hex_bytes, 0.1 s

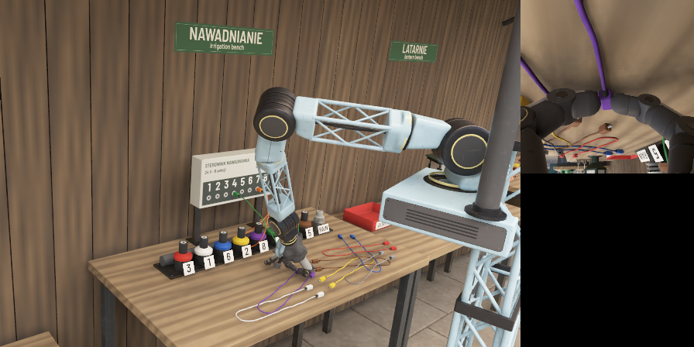R 210 856 1686, 28 87 41, -77 -5 64, 9, tips 0 -19 158, 30 122 159, 0 14 160, -30 124 157. Camera 868, 2 28 96, 100 -8 0

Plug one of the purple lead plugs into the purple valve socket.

7F58007F4800800800FFF8008387DF8007D38278007B27C58007ED80D
